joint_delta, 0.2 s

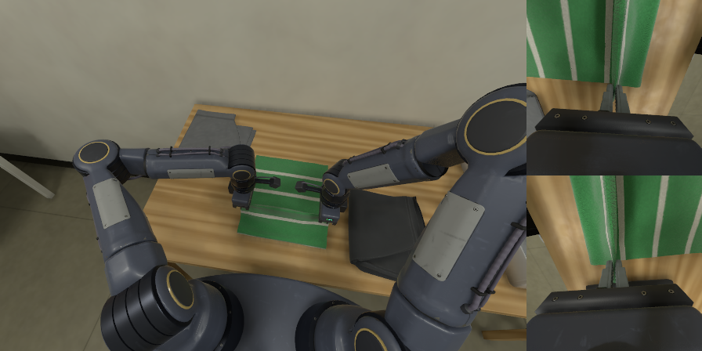R joints -13 39 -1 120 -41 30 -38, 385 -128 98, 3 0 -100, 100 -4 3, 5. L joints 37 74 71 117 -90 85 -16, 398 113 98, 3 0 -100, -100 5 -3, 4. Torso joints 573. Base. Head 8 55. Camera 45 11 776, 57 8 -82, 14 -99 0

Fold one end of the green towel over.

R509535493469502495486499 L494517480469485490480499 T503 B500500500 E499500
